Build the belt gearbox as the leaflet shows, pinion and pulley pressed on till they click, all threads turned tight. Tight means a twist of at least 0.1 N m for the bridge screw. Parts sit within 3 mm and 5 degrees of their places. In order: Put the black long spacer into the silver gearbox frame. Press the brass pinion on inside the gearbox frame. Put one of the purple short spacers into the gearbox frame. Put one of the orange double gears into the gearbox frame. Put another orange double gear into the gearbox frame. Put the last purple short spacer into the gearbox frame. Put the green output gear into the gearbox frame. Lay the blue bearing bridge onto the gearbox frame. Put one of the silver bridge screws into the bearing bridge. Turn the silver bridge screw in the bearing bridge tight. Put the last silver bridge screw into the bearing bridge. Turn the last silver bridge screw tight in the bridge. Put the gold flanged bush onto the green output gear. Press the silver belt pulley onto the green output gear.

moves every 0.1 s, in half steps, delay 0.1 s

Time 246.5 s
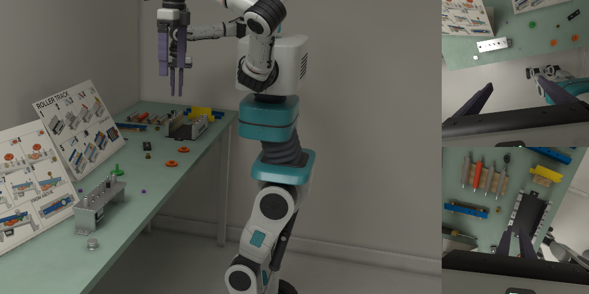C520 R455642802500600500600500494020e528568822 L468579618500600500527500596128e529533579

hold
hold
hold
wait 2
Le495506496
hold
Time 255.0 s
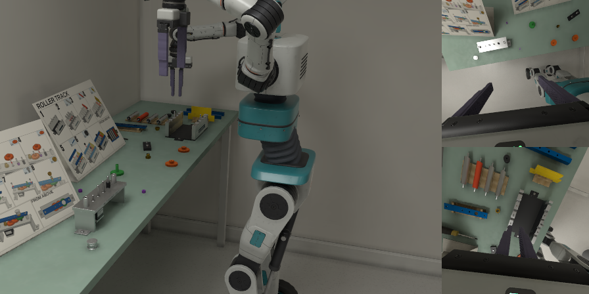C520 R455642802500600500600500494020e528568822 L468579618500600500527500596128e528534577

Le518478515
Le525472525
Le520478521
hold
hold
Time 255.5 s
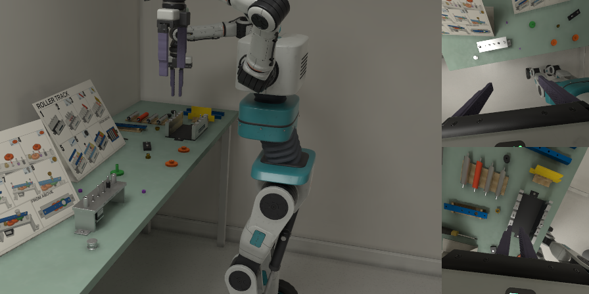C520 R455643802500600500600500494020e527568822 L469579618500600500527500596128e532530581

hold
hold
hold
Le494508493
hold
hold
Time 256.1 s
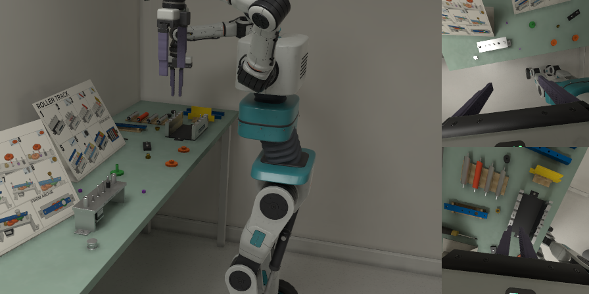C520 R455642802500600500600500494020e527568822 L469579618500600500527500596128e531530581

hold
hold
hold
Le492508493
hold
hold
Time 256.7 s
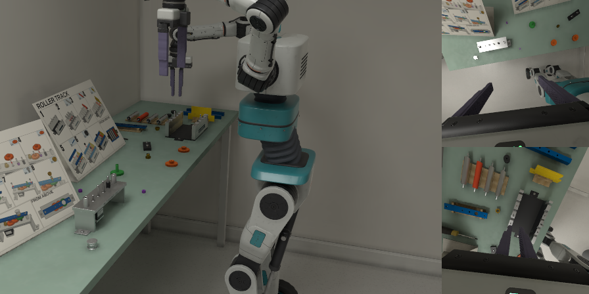C520 R455642802500600500600500494020e528568822 L469578618500600500527500596128e531531580

hold
hold
Le495504496
hold
Le493506495
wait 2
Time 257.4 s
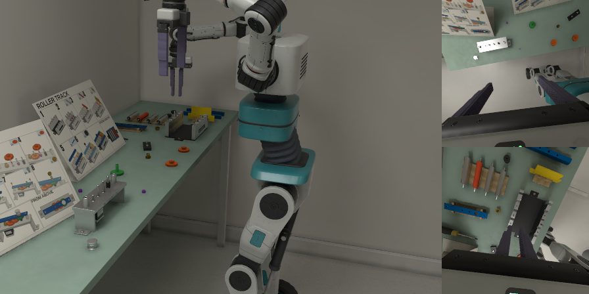C520 R455642802500600500600500494020e527568822 L468579618500600500527500596128e529532579

hold
hold
hold
Le494508493
hold
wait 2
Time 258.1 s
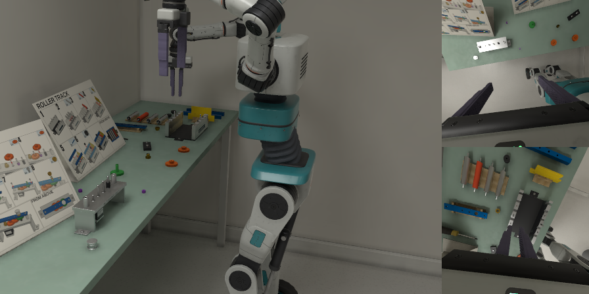C520 R455642802500600500600500494020e527568822 L469579617500600500527500596128e528534578

hold
hold
hold
Le495506496
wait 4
Le505494504
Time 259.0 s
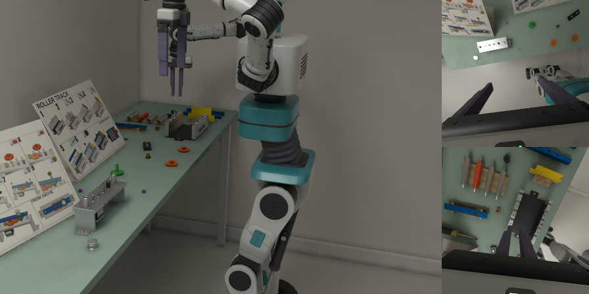C520 R455642802500600500600500494020e527568822 L468579618500600500527500596128e528534577

Le516480515
Le525472525
Le522476521
hold
hold
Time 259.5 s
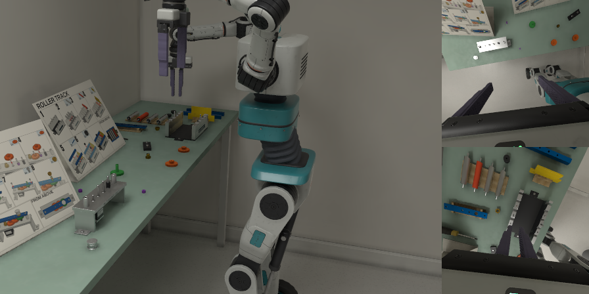C520 R455643802500600500600500494020e527568822 L469579618500600500527500596128e532530581

hold
hold
hold
hold
Le495506496
hold
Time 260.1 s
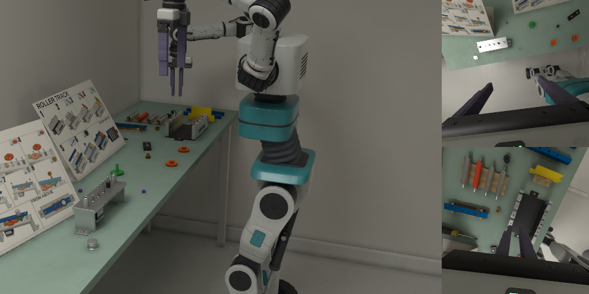C520 R455642802500600500600500494020e527568822 L469579618500600500527500596128e532529581

hold
hold
hold
Le494506493
hold
Le494508493
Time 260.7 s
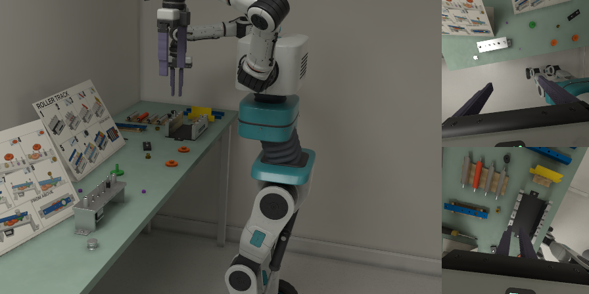C520 R455642802500600500600500494020e528568822 L469578618500600500527500596128e531531580

hold
hold
hold
hold
Le495504496
hold
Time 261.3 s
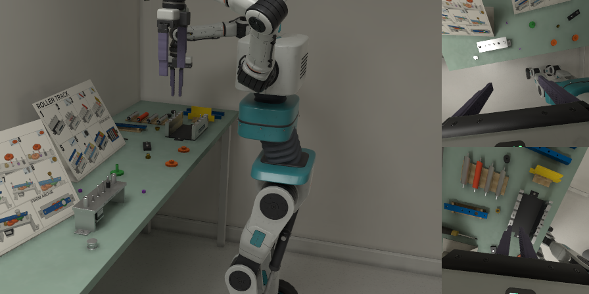C520 R455642802500600500600500494020e528568822 L469579618500600500527500596128e530532579

hold
hold
hold
Le493506495
hold
hold
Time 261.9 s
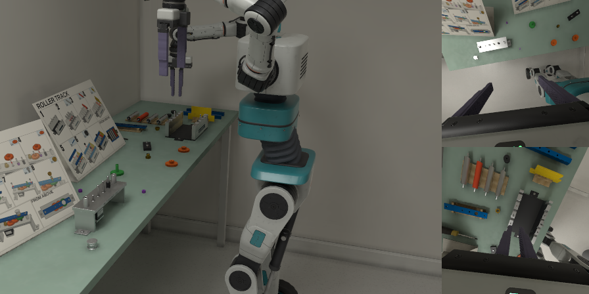C520 R455642802500600500600500494020e527568822 L469578618500600500527500596128e529533578

hold
Le495506496
hold
hold
hold
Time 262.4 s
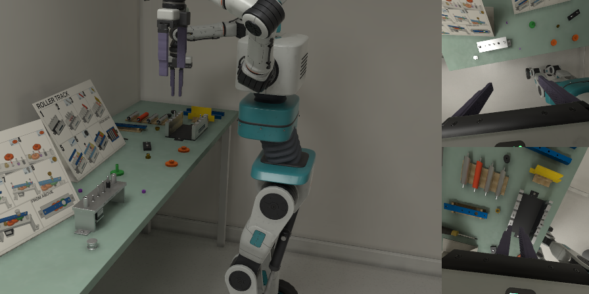C520 R455642802500600500600500494020e527568822 L469579618500600500527500596128e528534578

hold
hold
Le511488511
Le524474522
Le522474521
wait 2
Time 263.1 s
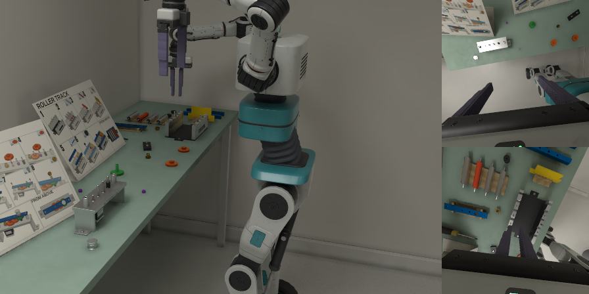C520 R455642802500600500600500494020e527568822 L469578618500600500527500596128e532530581

hold
hold
hold
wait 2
Le494508493
hold
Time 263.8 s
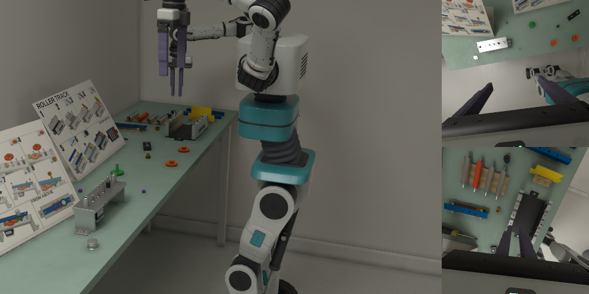C520 R455642802500600500600500494020e527568822 L468579618500600500527500596128e532529581

hold
hold
hold
hold
Le494506493
hold
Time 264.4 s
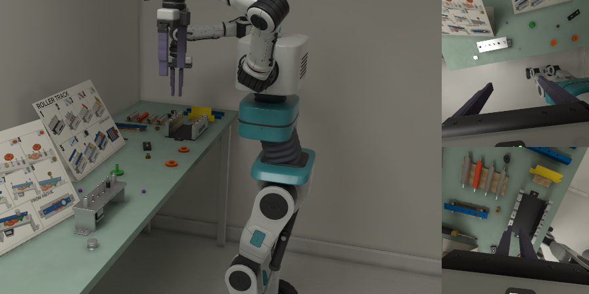C520 R455642802500600500600500494020e528568822 L468579618500600500527500596128e531530580

hold
hold
hold
Le495506496
hold
Le493508495
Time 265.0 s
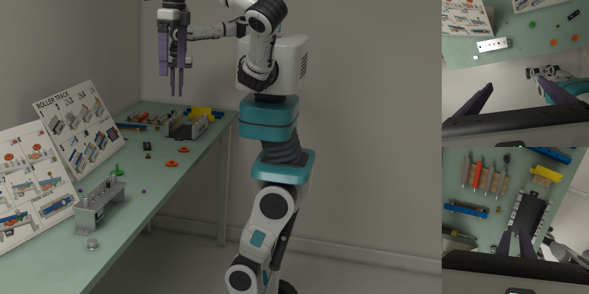C520 R455643802500600500600500494020e527568822 L468579618500600500527500596128e530532579

hold
hold
hold
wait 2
Le494506493
hold
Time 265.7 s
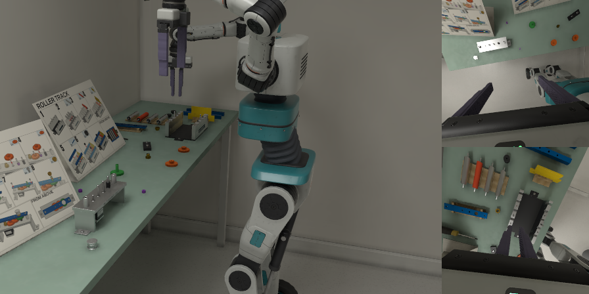C520 R455642802500600500600500494020e528568822 L468579618500600500527500596128e529533579

hold
hold
hold
hold
Le495506496
hold
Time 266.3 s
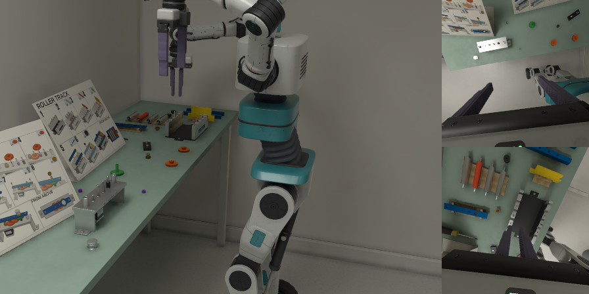C520 R455642802500600500600500494020e527568822 L469579618500600500527500596128e528533578

hold
hold
hold
Le512484513
Le525470525
Le525472525
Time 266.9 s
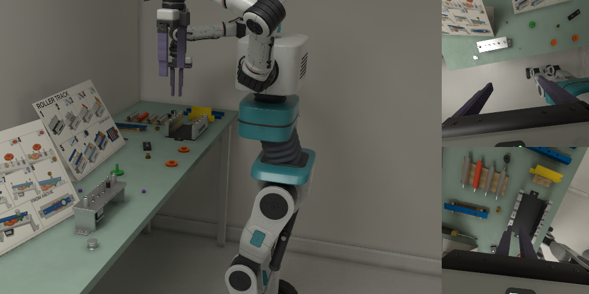C520 R455642802500600500600500494020e527568822 L468579617500600500527500596128e529533578

hold
hold
hold
hold
hold
Le494508493
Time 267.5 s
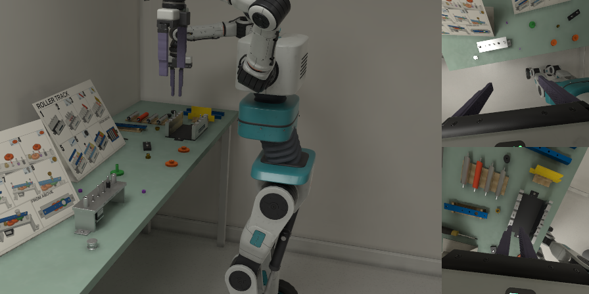C520 R455642802500600500600500494020e527568822 L468579617500600500527500596128e532529581

hold
hold
hold
hold
hold
Le494506493
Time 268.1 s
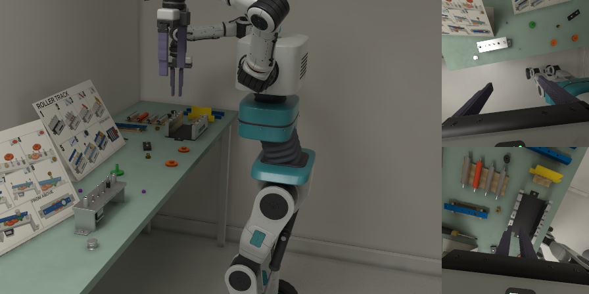C520 R455642802500600500600500494020e528568822 L468579618500600500527500596128e531530581

hold
hold
hold
hold
Le495506496
hold
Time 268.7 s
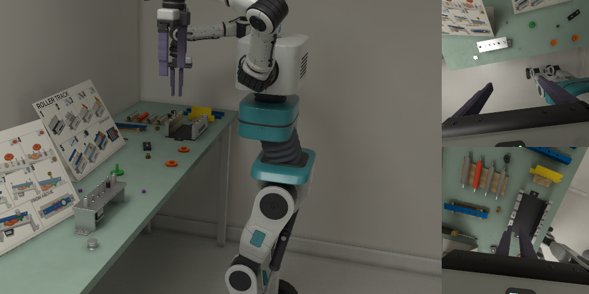C520 R455642802500600500600500494020e527568822 L469579618500600500527500596128e530531580

Le494508493
hold
hold
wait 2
Le495506496
hold
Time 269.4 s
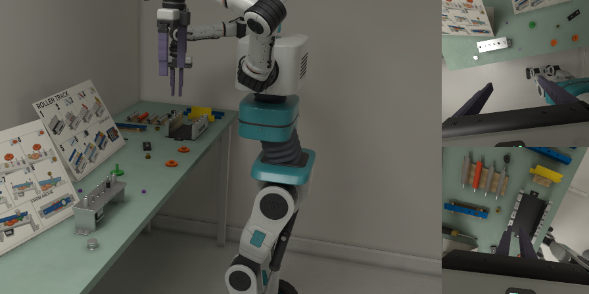C520 R455642802500600500600500494020e528568822 L468579618500600500527500596128e529533579

hold
hold
hold
hold
Le494506493
hold
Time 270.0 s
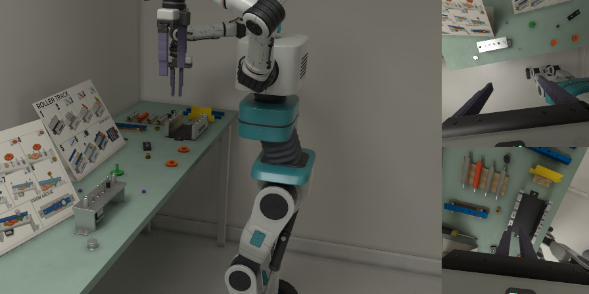C520 R455642802500600500600500494020e528568822 L469579618500600500527500596128e529533578

hold
hold
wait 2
Le511486511
Le523472524
Le525472525
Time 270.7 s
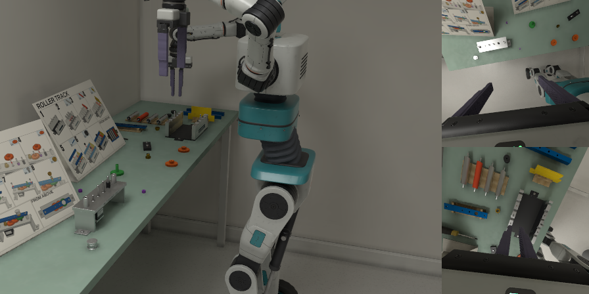C520 R455642802500600500600500494020e527568822 L468579617500600500527500596128e529533578

hold
hold
hold
hold
hold
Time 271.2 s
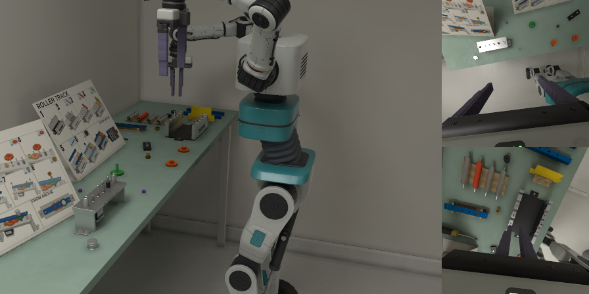C520 R455642802500600500600500494020e527568822 L468579617500600500527500596128e532529581

Le494508493
hold
hold
hold
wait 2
Le495506496
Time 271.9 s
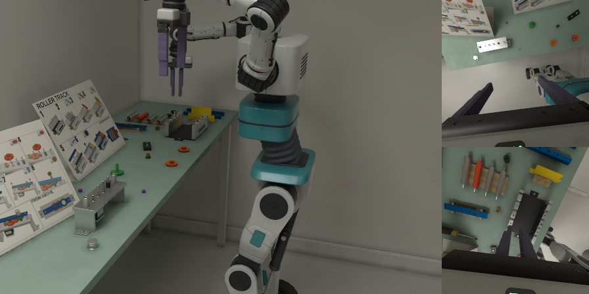C520 R455642802500600500600500494020e528568822 L469579618500600500527500596128e531530580

hold
hold
hold
hold
Le492508493
hold
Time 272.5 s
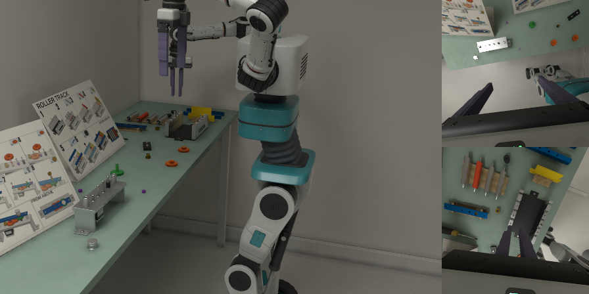C520 R455642802500600500600500494020e528568822 L469579618500600500527500596128e530531580

hold
hold
hold
Le495506496
hold
Le494506493
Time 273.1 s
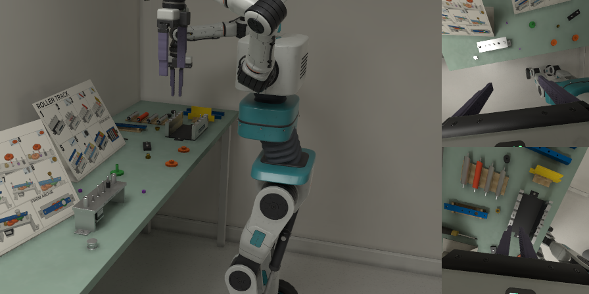C520 R455643802500600500600500494020e528568822 L469579618500600500527500596128e529533579

hold
hold
hold
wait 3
Le495506496
hold
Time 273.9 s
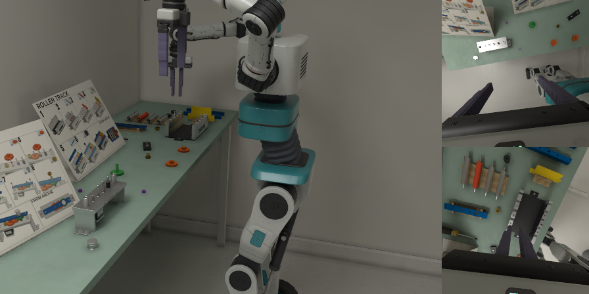C520 R455642802500600500600500494020e527568822 L469579618500600500527500596128e528533578

hold
hold
hold
Le505494504
Le516480515
Le525472525
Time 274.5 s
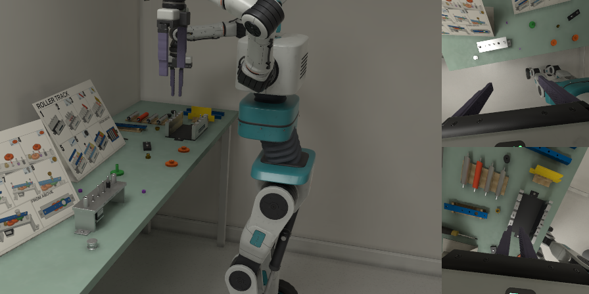C520 R455642802500600500600500494020e528568822 L468579617500600500527500596128e528534578

Le522476521
hold
hold
hold
hold
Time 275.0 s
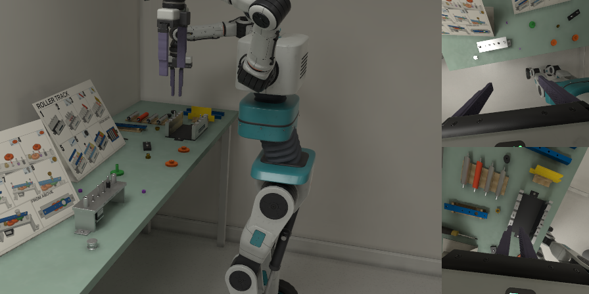C520 R455642802500600500600500494020e527568822 L469579617500600500527500596128e532529581

Le495506496
hold
hold
hold
hold
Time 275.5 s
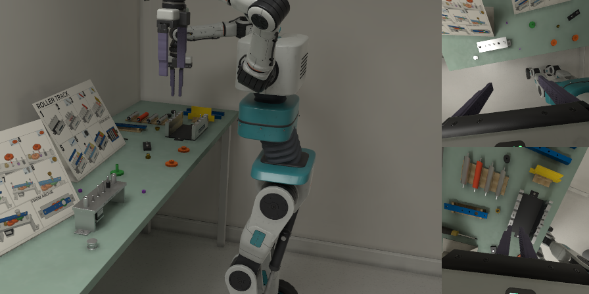C520 R455642802500600500600500494020e527568822 L468579617500600500527500596128e531530581

Le496506494
hold
Le492508493
hold
hold
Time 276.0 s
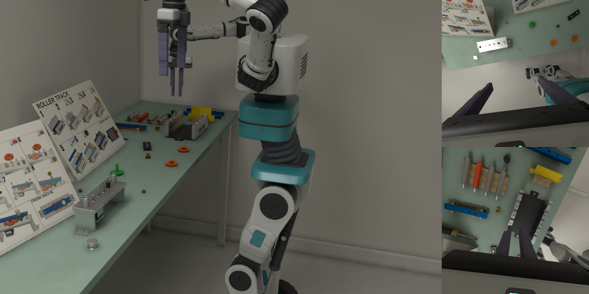C520 R455642802500600500600500494020e527568822 L469579618500600500527500596128e530531580

hold
hold
hold
Le494508493
hold
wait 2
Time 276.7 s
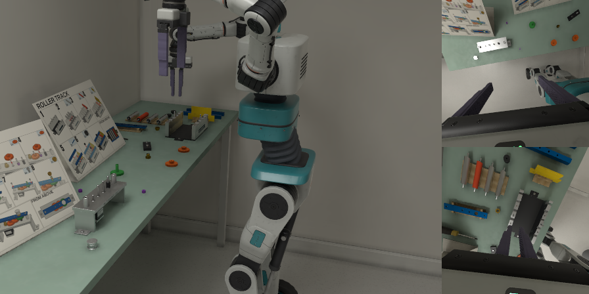C520 R455642802500600500600500494020e527568822 L468579618500600500527500596128e529532579

hold
hold
Le493508495
hold
hold
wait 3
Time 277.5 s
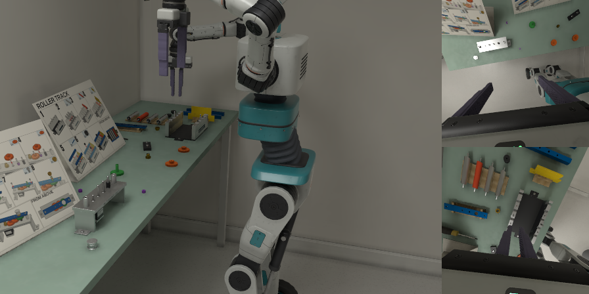C520 R455642802500600500600500494020e528568822 L469579618500600500527500596128e528534578

Le493504495
hold
hold
hold
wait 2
Le510490508
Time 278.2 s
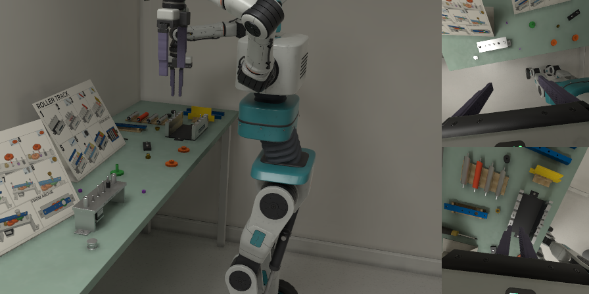C520 R455642802500600500600500494020e527568822 L468579618500600500527500596128e528534577

Le522476521
Le525472525
hold
hold
hold
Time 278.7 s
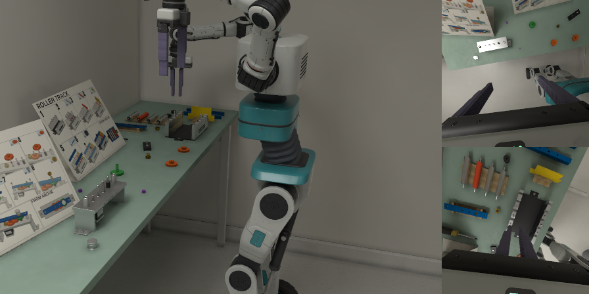C520 R455642802500600500600500494020e528568822 L469578618500600500527500596128e532530581

hold
hold
hold
Le496506494
hold
hold
